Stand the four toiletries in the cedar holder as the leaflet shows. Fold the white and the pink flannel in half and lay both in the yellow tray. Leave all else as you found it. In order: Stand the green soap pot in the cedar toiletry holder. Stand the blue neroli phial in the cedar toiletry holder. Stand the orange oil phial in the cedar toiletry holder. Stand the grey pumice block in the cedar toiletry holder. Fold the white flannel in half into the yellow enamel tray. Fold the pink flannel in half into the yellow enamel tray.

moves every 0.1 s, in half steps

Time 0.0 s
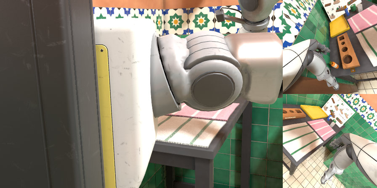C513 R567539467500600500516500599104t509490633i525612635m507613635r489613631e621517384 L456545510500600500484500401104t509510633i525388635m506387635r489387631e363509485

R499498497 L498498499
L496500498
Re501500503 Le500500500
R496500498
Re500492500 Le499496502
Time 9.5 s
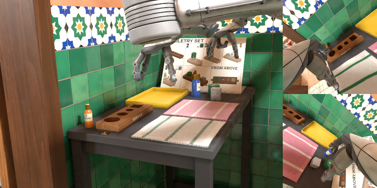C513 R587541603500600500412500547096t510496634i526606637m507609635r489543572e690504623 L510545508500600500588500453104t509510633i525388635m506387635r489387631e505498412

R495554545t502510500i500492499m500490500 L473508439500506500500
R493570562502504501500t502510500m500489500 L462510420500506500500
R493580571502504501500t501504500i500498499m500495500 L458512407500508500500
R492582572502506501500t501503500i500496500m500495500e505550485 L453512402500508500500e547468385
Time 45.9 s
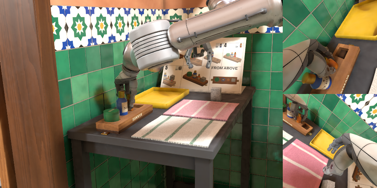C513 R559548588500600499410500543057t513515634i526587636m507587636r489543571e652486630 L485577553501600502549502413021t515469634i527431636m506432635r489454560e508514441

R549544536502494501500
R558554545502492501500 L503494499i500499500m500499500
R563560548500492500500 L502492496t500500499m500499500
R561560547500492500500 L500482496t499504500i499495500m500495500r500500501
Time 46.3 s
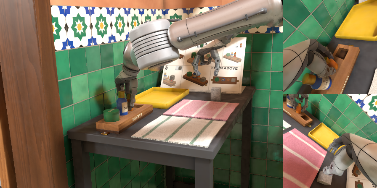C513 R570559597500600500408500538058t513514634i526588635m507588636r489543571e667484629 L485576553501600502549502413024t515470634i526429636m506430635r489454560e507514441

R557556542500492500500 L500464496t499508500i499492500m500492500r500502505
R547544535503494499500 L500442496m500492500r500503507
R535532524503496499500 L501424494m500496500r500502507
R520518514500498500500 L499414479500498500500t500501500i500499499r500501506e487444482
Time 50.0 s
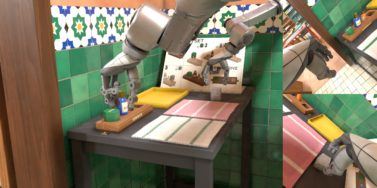C513 R580570606500600500406500534058t513514634i526588635m507588636r489543571e677481627 L485553457500600500579500439040t514477634i526421635m506422635r489457571e534480360

R502524501
R502534501
R501536498
R503534499
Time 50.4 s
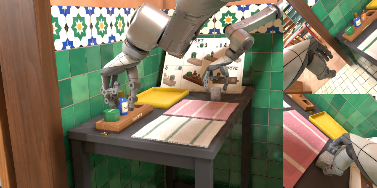C513 R580576606500600500406500534058t513514634i526588635m507588636r489543571e676485628 L485553457500600500579500439040t514477634i526421635m506422635r489457571e534480360

R503526499
R503514499
R501504498
hold
hold
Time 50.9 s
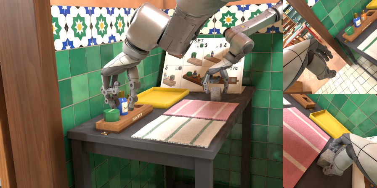C513 R580580606500600500406500534058t513514634i526588635m507588636r489543571e675488628 L485553457500600500579500439040t514477634i526421635m506422635r489457571e534480360

hold
hold
hold
R502498501
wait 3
Rt501504500i500497500m500496500
Rt501505500i500495500m500495500
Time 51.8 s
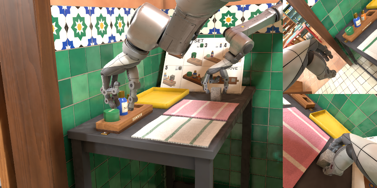C513 R580580606500600500406500534056t513515634i526587636m507587636r489543571e675488628 L485553457500600500579500439040t514477634i526421635m506422635r489457571e534480360

Rt501505500i500495500m500495500
Rt501504500i500495500m500495500
Rt501504500i500495500m500495500
Rt501504500i500495500m500495500
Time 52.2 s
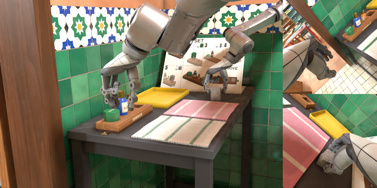C513 R580580606500600500406500534043t514521634i526580636m507580636r489543571e675488628 L485553457500600500579500439040t514477634i526421635m506422635r489457571e534480360

Rt501504500i500495500m500495500
Rt500499500i500495500m500494500
Rt500505499i500497499m500497499
Rt501517496i499494498m500494497r500501497
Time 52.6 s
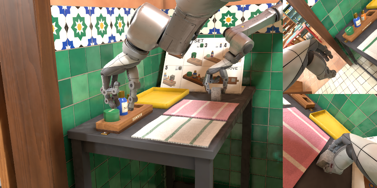C513 R580580606500600500406500534039t514520634i526576636m507576636r489543571e675488628 L485553457500600500579500439040t514477634i526421635m506422635r489457571e534480360

Rt503527493i499491497m500491496r500500497
Rt502527493i499489497m500489496r500500497
R501486498t502526493i499487497m499487496r500500497
R499466497t502525493r500500497
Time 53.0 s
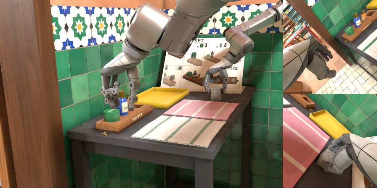C513 R580580606500600500406500534036t514524634i526576635m507576635r489544567e675488628 L485553457500600500579500439040t514477634i526421635m506422635r489457571e534480360

R480456490t502526493r500500497
R450460475500502500500t502526493r500501497
R421472462t502526493m500488496r500501497
R405480457500504500500t502526493r500501497e404544512
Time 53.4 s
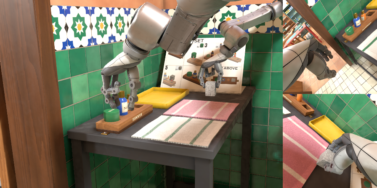C513 R571572602500600500406500535036t514524634i526576635m507576635r489545563e668489629 L485553457500600500579500439040t514477634i526421635m506422635r489457571e534480360

R404488456t502526493e394546505
R404488456502504501500t502526493r500501498
R406490455t502526493
R405488454499504502500t502526493r500501499
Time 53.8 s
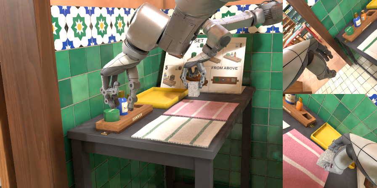C513 R551570593501600500407500537036t514524634i526576635m507576635r489546560e647498629 L485553457500600500579500439040t514477634i526421635m506422635r489457571e534480360

R405488454t502526493
R405488454502504501500t502526493
R405488457t502526493
R405488457501504503500t502526493
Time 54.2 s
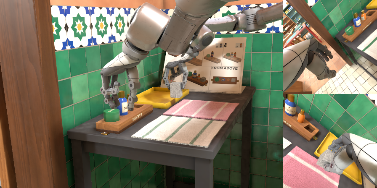C513 R531568584501600500408501539036t514524634i526576635m507576635r489546560e625504624 L485553457500600500579500439040t514477634i526421635m506422635r489457571e534480360

R405488457t502526493
R406490455499502502500t502526493
R406490455500502500500t502526493
R405490457501504503500t502526493
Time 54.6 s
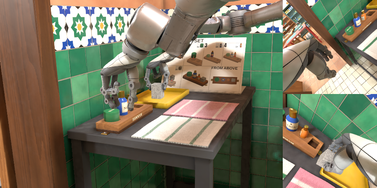C513 R511567575501600500409501541036t514524634i526576635m507576635r489546560e606506615 L485553457500600500579500439040t514477634i526421635m506422635r489457571e534480359

R409490458501504503500t502526493
R414492461t502526493
R432504470501502503500t502526493
R463522484t502526493
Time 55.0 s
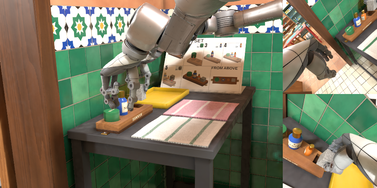C513 R495566567501600500410501543036t514524634i526576635m507576635r489546560e590507603 L485553457500600500579500439040t514477634i526421635m506422635r489457571e534480359

R490526497t502526493
R503516504t502526493
Rt502526493
Rt502526493
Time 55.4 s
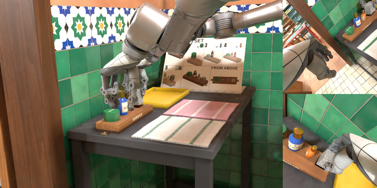C513 R491570566500600500410500543036t514524634i526576635m507576635r489546560e589509602 L485553457500600500579500439040t514477634i526421635m506422635r489457571e534480359

Rt502526493
R502500501500502500500t502526493
R503506504t502526493
R503510504500504500500t502526493
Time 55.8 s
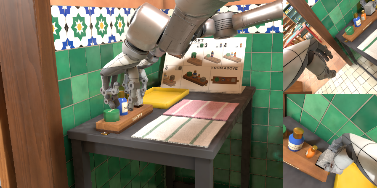C513 R491570566500600500410500544036t514524634i526576635m507576635r489546560e589509601 L485553457500600500579500439040t514477634i526421635m506422635r489457571e534480359

R504512502t503526493e499518493
R502514501t503526493
R504520500t503526493
R504520502t503526493
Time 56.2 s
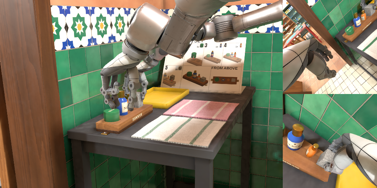C513 R491574566500600500411500545036t514524634i526576635m507576635r489546560e589512601 L485553457500600501579500439040t514477634i526421635m506422635r489457571e534480359

R504522502t503526493
R502518501t503526493
Rt503526493
Rt503526493
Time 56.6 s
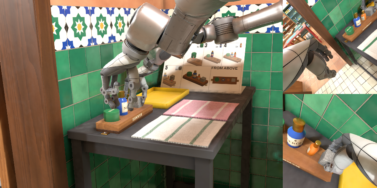C513 R491578566500600500411500545036t514524634i526576635m507576635r489546560e589514600 L485553457500600500579500439040t514477634i526421635m506422635r489457571e534480359

Rt503526493
Rt503526493
Rt503526493
Rt503526493
R505498503t503526493
Rt503526493
Rt503526493
Rt503526493
Rt503526493
Rt502520495i498491498m499491497 Lt500501500i500498500m500498500
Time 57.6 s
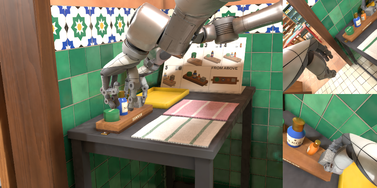C513 R492578567500600500411500545036t514524634i526576635m507576635r489546560e589514600 L485553457500600501579500439040t514477634i526421635m506422635r489457571e534480359

Rt501507499i499497499m500497499 L508502506t499505500i500495500m500494500
Rt500499500i501500500m500501500 L514506512500498500500i500495500
Ri501500500 L522514518500496500500t499504500
R502496501i500501500 L528520525500496500500
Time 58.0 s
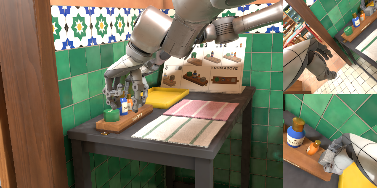C513 R492578567500600500411500545040t514521634i527577635m507578635r489546560e589514600 L487555459500600501580500440050t513482634i526416635m506416635r489457571e533482360

R503494499t500499500m500501500 L536526531500496500500e478536522
R503490499t500498500i500503500m500503500 L541528539500494500500e470542528
R504474502t499494500i500506500m500507500r500499503 L543530540499494502500
R506454501t499496500r500498506 L545532540500492500500
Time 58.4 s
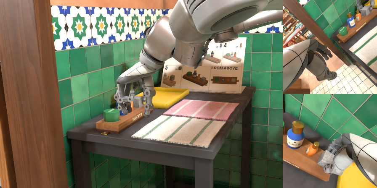C513 R491576567500600500411500545046t513519634i526581635m507582635r489546561e589512601 L494561466500600500582500443051t513483634i526416635m506416635r489457571e528490365

R524444488m500503500r500497507 L545534540498492499500
R543444472r500499506 L546532541498494499500
R566464457r500500505 L545532540500494500500
R583486448 L545534540500494500500
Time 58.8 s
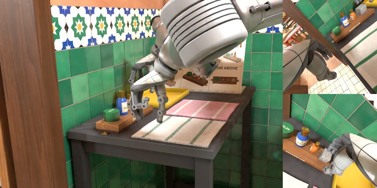C513 R499566562499600500411499545052t513516634i526584635m507585635r489544569e591507604 L503568474500600500585500447051t513483634i526416635m506416635r489457571e524503372

R591500441r500500502e521514513 L545534540499494502500
R592504441 L544532542499494502500
R592506441 L542532541500492500500
R590512442 L541532539500492500500
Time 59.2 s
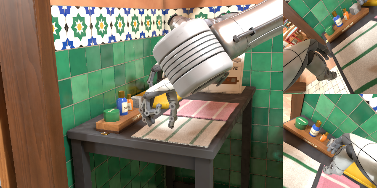C513 R519566548499600501411499545052t513516634i526584635m507585635r489544571e595509607 L512576484500600500588500452051t513483634i526416635m506416635r489457571e521516382

R587526443 L537528532500494500500e492548547
R583540446 L529526526500496500500e494536539
R576552451498498499500 L520522519
R565556457 L514520512
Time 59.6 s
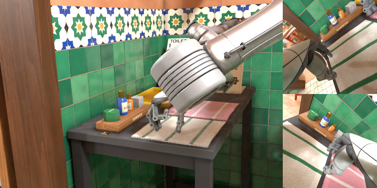C513 R535575538499600500411499545052t513516634i526584635m507585635r489544571e596516605 L517581489500600500589500454051t513483634i526416635m506416635r489457571e520525390

R548550468e509544487 L510518507
R532540480e509538487 L505518503
R519534489 L504518502
R509532496 L504518502
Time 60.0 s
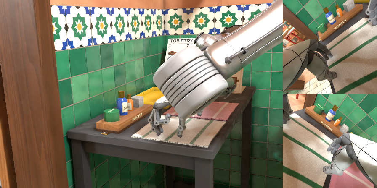C513 R541584534499600500411500545052t513516634i526584635m507585635r489544571e598524603 L518585489500600500589500454051t513483634i526416635m506416635r489457571e521528391

R504530500 L503518499
R503524499 L501516498
R503514499
Rt500501500 Lm500499500
